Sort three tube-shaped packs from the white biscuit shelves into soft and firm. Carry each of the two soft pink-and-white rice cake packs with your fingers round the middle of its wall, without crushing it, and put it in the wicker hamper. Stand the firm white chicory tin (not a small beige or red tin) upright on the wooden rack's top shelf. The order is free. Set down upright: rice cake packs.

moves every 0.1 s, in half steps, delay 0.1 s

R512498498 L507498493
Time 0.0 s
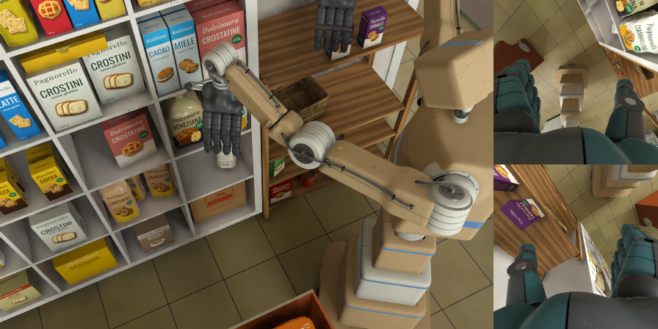C556 R559776573500600501483501401156t500404681i543593684m514593684r486593684l457593684e639728585 L472795486500600500518500598157t500597680i543407683m514407683r486407683l457407683e531759436

R510500497
R505506493498498502500
R498514484495494505500
R488524475489490508500
R479532469486488512500e490526514
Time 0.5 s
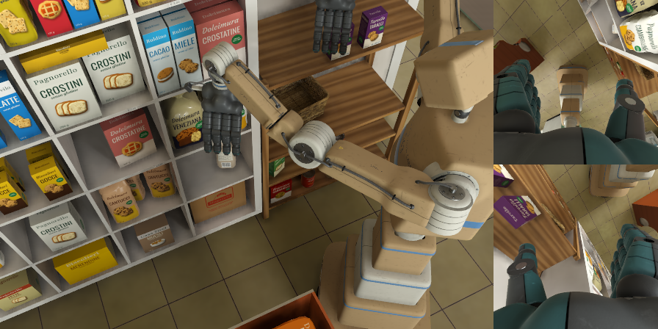C556 R557779571498600498486498401156t500404681i543593684m514593684r486593684l457593684e639728585 L472795486500600499518501598157t500597680i543407683m514407683r486407683l457407683e531758436

R472540460482486515500e492528511
R466544449479482519500e490536516
R460546439473480522500e493546517
R457546430470482527500e489552518
R454544424468484531500
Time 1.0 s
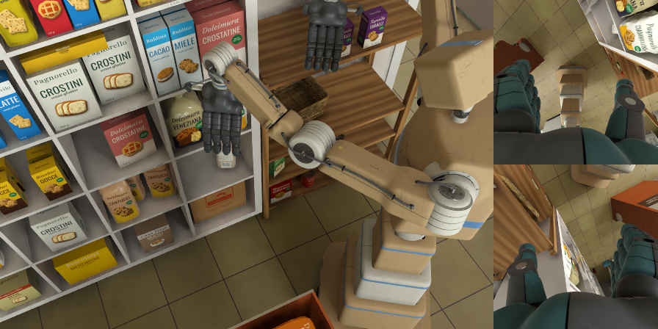C556 R545791558485596477503477403156t500404681i543593684m514593684r486593684l457593684e637735587 L471795486500600499518501598157t500597680i543407683m514407683r486407683l457407683e531758436

R453538418465484536500
R451530416463488538500
R453522416462492540500
R454512422462496542500
R457500432462502544500
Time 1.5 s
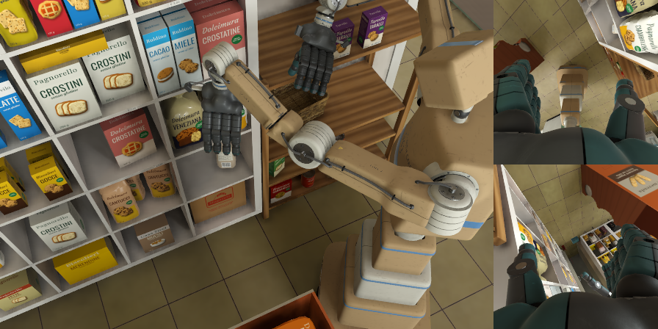C556 R530801536461574445526452416156t500404681i543593684m514593684r486593684l457593684e637749591 L471795486500600499518501598157t500597680i543407683m514407683r486407683l457407683e531759436

R461490441464508544500
R463484455464516544500
R466480473466522542500
R471478492469526539500
R477478508473530536500
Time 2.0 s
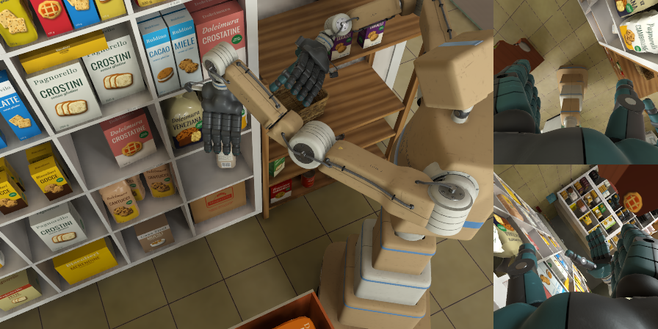C556 R518798524432534435538440430156t500404681i543593684m514593684r486593684l457593684e641768592 L472795486500600499518501598157t500597680i543407683m514407683r486407683l457407683e531759436

R483480521476536532500
R491484532480538525500
R496488541483536521500
R501494548487536518500
R508498551490536514500
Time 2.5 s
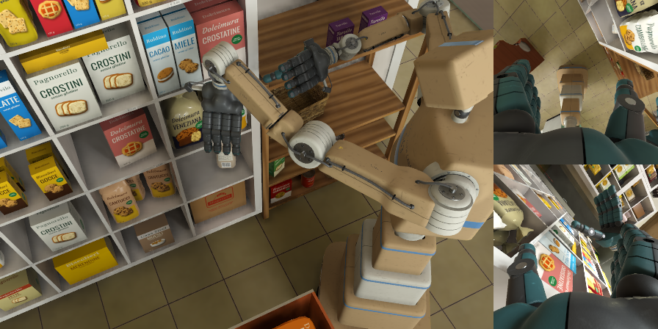C556 R513794532410503457531435430156t500404681i543593684m514593684r486593684l457593684e650785588 L472795486500600499518501598157t500597680i543407683m514407683r486407683l457407683e531758436

R511502549491534509500
R513504545493530507500
R514506538495524505500
R515506530496520503500
R511504523496516503500
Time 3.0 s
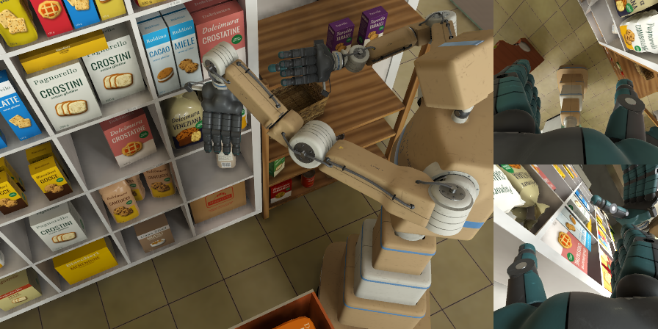C556 R515796545402494483516432428156t500404681i543593684m514593684r486593684l457593684e657793584 L472795486500600499518501598157t500597680i543407683m514407683r486407683l457407683e531758436

R508500513
R507496505500504500500
R504496499500502500500
R504496497
hold
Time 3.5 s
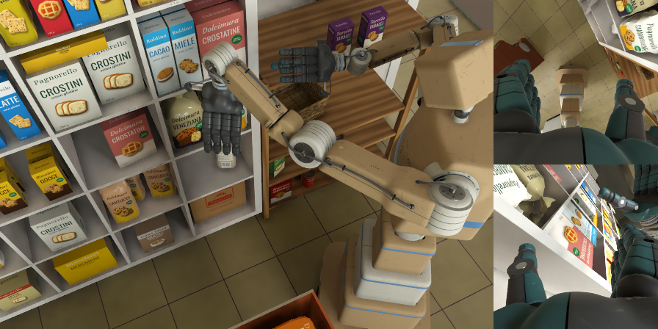C556 R516797548401493490512431428156t500404681i543593684m514593684r486593684l457593684e659796582 L472795486500600499518501598157t500597680i543407683m514407683r486407683l457407683e531758436

Rt500501500i500499500m500499500r500499500l500499500
R504496501490502501500t500506500i500494500m500494500r500494500l500494500 L496500484501500504500
R503494506476508504500t500511500i500488500m500488500r500488500l500488500 L478504473501498510500
R499494508464512505500t500511500i500489500m500489500r500489500l500489500 L458510460502496516500
R497494509453516509500t500510499i500489499m500489499r500489499l500489499 L444512450503496520500
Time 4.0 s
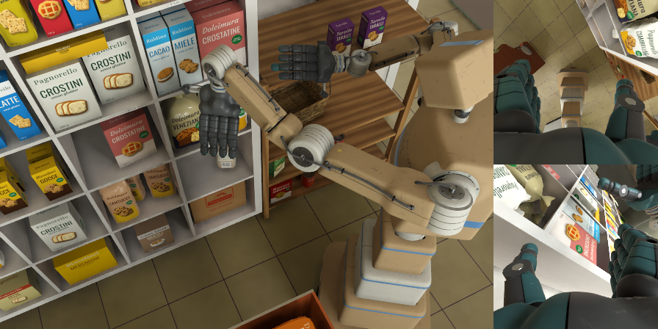C556 R516797549401490494511423437148t500411681i543585684m514585684r486585684l457585684e660801580 L467796484495600500517501599157t500597680i543407683m514407683r486407683l457407683e530761434

R496496513445520510500t500509499i500489500m500489500r500489500l500489500 L436514439503496522500
R494498513441522511500t500510499i500489500m500489500r500489500l500489500 L434516435504496526500
R491498509441522511500t500510499i500495500m500495500r500495500l500495500 L439514428504496528500
R491498507441522509500t500505500i500496500m500496500r500496500l500496500 L446512421504494530500
R489496506441522509500t500504500i500497500m500497500r500497500l500497500 L451510414503494532500
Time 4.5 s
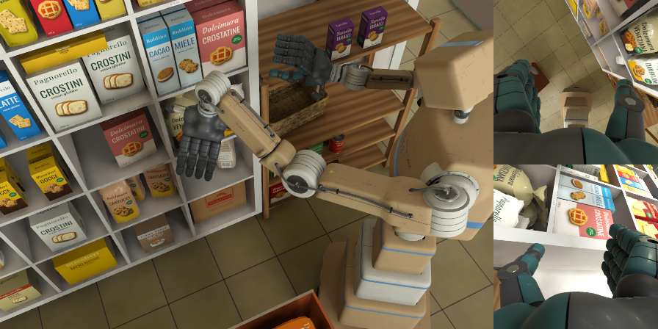C556 R513797553403485521512402482120t500425681i543571684m514571684r486571684l457571684e655831558 L449801467473596503513500599157t500597680i543407683m514407683r486407683l457407683e526775424

R488498504441522509500t500501500i500499500m500499500r500499500l500499500 L459510413503494532500
R488498500441524509500t500507501i500498500m500498500r500498500l500498500 L462510409503494532500
R487496496440524507500t500502500 L464510408501494532500
R485496494440524507500t500504500 L464510406501494534500
R487496492440526505500t500499500i500500499m500500499r500500499l500500499 L466510408501492534500
